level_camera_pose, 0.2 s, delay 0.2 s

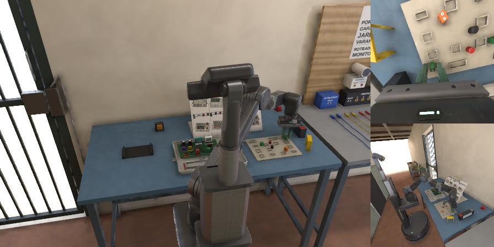R 536 919 1320, -1 100 0, -100 -1 1, 24. Base. Camera 1771, -2 53 85, 100 3 0
R634730580499600500400499501024 B500500500

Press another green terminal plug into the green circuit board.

R634730580499600500400499501000
